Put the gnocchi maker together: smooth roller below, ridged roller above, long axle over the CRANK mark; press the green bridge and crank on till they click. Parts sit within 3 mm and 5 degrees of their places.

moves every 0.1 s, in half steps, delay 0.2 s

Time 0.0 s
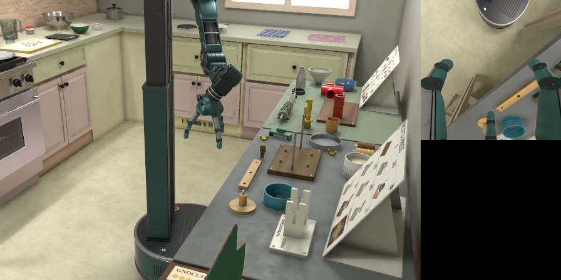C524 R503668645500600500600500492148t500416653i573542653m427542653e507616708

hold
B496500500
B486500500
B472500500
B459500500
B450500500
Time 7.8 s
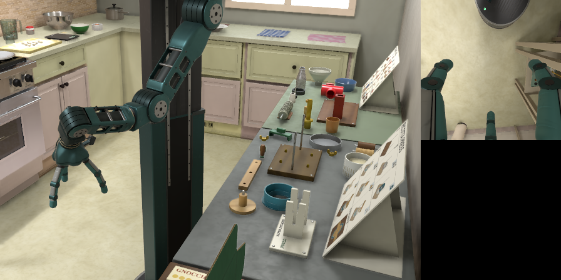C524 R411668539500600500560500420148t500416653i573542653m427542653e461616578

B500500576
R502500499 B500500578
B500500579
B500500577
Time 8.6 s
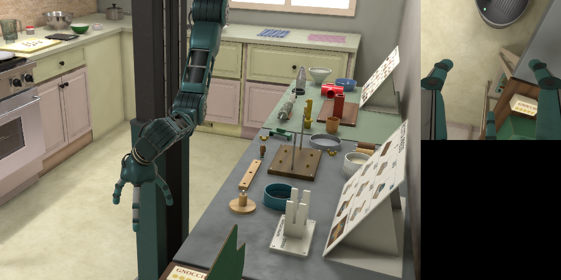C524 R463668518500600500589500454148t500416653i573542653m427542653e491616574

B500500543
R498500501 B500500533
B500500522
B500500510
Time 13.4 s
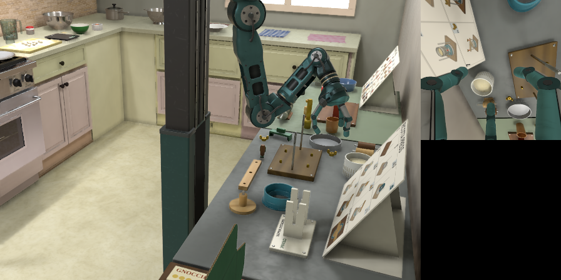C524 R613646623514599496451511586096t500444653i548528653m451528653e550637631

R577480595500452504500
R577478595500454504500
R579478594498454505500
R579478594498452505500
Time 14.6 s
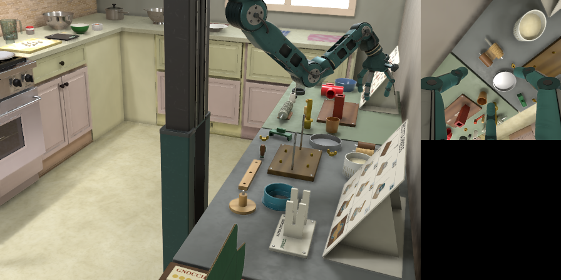C524 R662633684501600499400501498096t500444653i548528653m451528653e591605657

R516494517
R506496504502498499500
hold
hold
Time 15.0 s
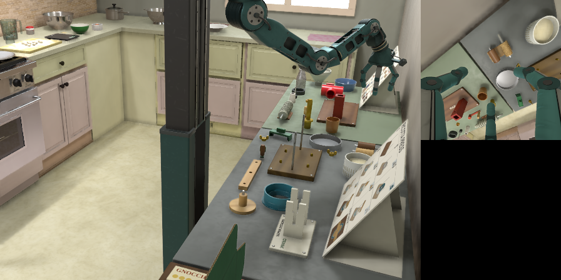C524 R666632690500600499401500488096t500444653i548528653m451528653e594599660

hold
hold
R500504500
R498512501e498514501
R497524499e500528500
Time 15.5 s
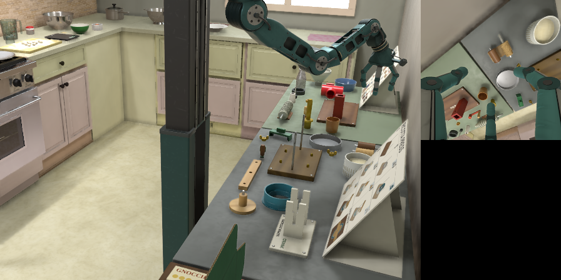C524 R666632690500600500401500488096t500444653i548528653m451528653e594599660

R499536498e500540500
R502546499e499544498
R503556501e497548499
R500554500e497548499
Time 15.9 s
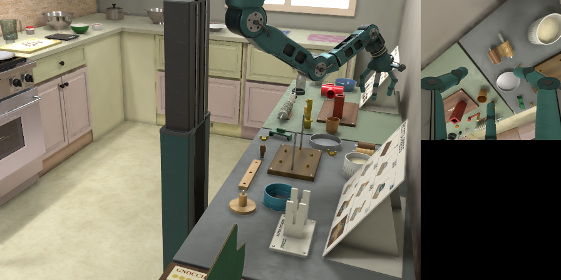C524 R666640689500600500401500488096t500444653i548528653m451528653e594607660

R500544500e497546499
R500540500e500544500
R500542500e500544500
R500546500e497546499
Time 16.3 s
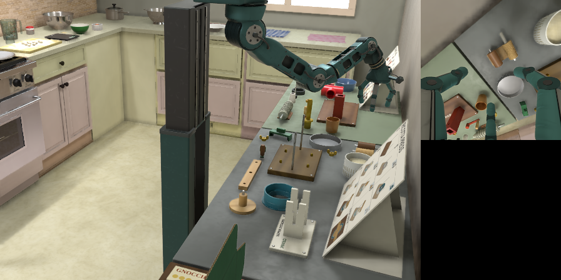C524 R666651690500600500401500488096t500444653i548528653m451528653e594617659

R500542500e500544500
R500544500e499546498
R500544500e500546500
R500544500e499546498
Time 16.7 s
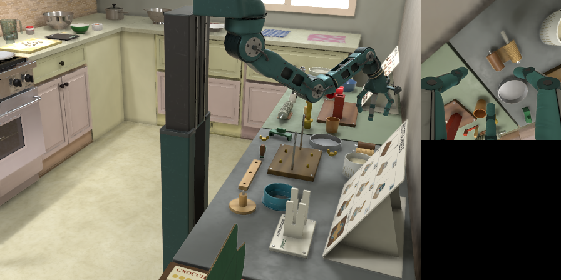C524 R666660690500600500401500488096t500444653i548528653m451528653e594627659

R500540500e500544500
R500532500e503540501
R500520500e502528499
hold
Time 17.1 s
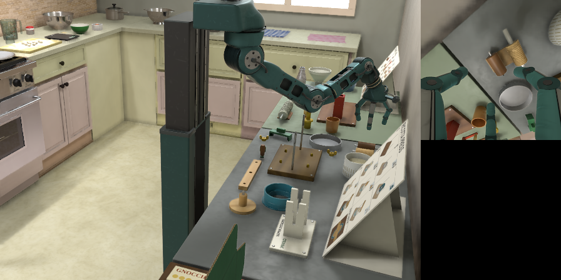C524 R666669690500600500401500488096t500444653i548528653m451528653e594637660

hold
hold
hold
hold
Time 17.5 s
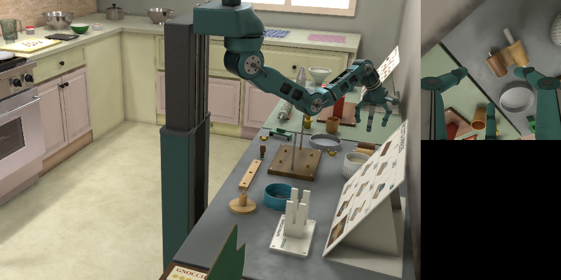C524 R666670690500600500401500488096t500444653i548528653m451528653e594638660

R500520500500498500500
R502538499
R503550501500496500500
R503548501
R501540502500498500500
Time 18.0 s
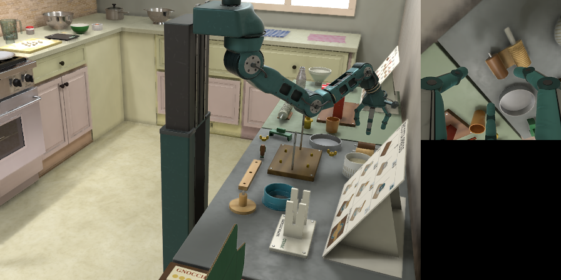C524 R666675690500600500401500487096t500444653i548528653m451528653e593640659

R500528500502498499500
R500514500
hold
hold
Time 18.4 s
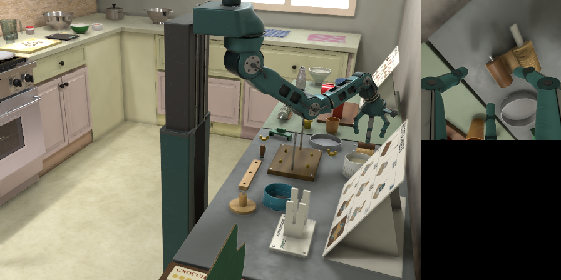C524 R666683690500600500401500485096t500444653i548528653m451528653e592642658

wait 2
R500502500
R500506500
R500510500
R500512500
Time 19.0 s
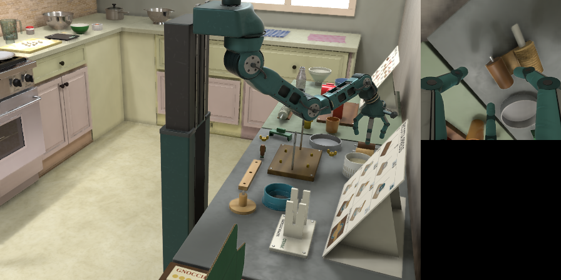C524 R667684690500600500401500485096t500444653i548528653m451528653e592642658

R500512500
R500512500
R500512500
R500512500
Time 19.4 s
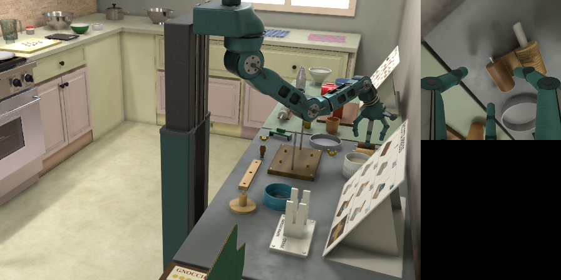C524 R667686690500600500401500485096t500444653i548528653m451528653e591643658

R500512500
R500510500
R500510500
R500512500
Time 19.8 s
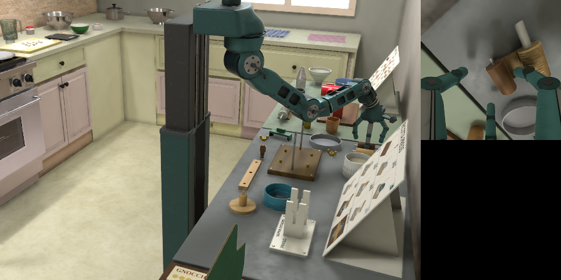C524 R667689690500600500401500485096t500444653i548528653m451528653e591643658

R500512500
R500510500
R500510500
hold
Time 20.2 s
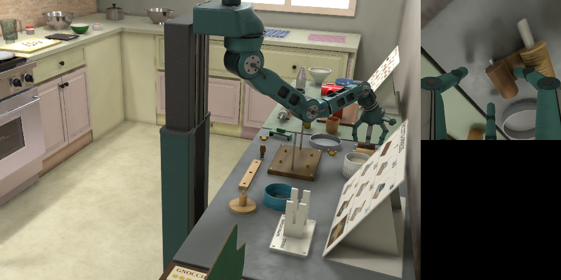C524 R667691690500600500401500485096t500444653i548528653m451528653e591644658

hold
hold
Rt500505500i495497500m505497500
Rt500511500i490494500m510494500
Rt500512500i490494500m510494500
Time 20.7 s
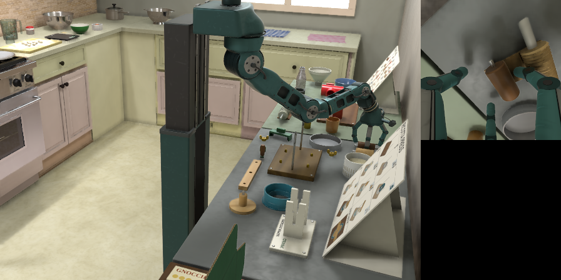C524 R667692690500600500401500485094t500445653i548528653m452528653e591644657

Rt500512500i490494500m510494500
Rt500512500i502501500m510494500
Rt500512500m511494500
Rt500513500m511494500
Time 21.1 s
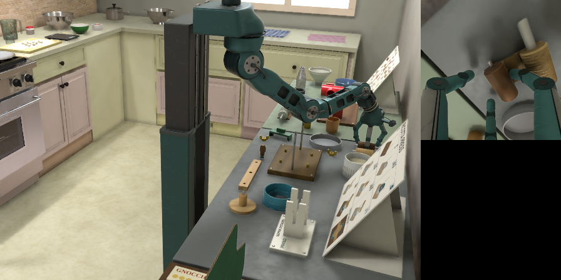C524 R667692690500600500401500485069t500460653i540523653m465520653e591644657

Rt500513500m511494500
Rt500513500m511494500
R499500498t500506500m510494500
Rt500505500m505497500
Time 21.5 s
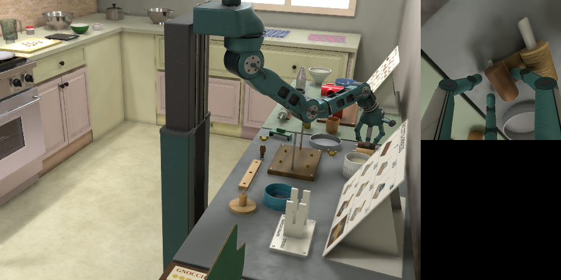C524 R667692690500600500401500485048t500478653i544525653m479512653e591644658

Rt500503499i496498500m503498499
Rt500512495i485491497m512493493
Rt500501500i496498500m502499500
Rt500502499i495497499m504498498
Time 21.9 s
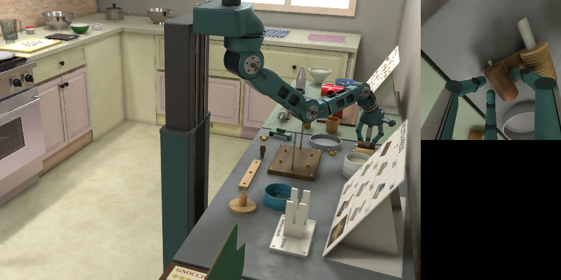C524 R667692690500600500401500485037t500484651i540523652m486508651e591644657

Rt500509495i484491496m512493493
Rt500512494i481489495m515491491
Rt500512494i479488494m515491490
Ri476486493m514492491
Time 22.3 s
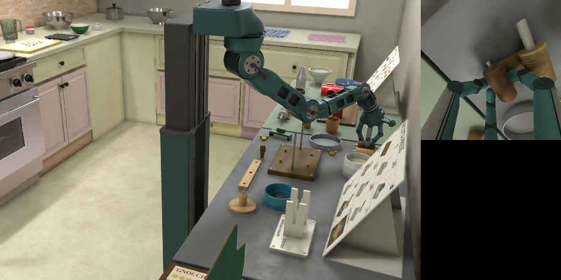C524 R667692690500600500401500485028t500489649i539522652m491505649e591644657

hold
hold
R500496500
R500488500m514493492e501486502
R500474500t500507496i476486492m514494492e501472502
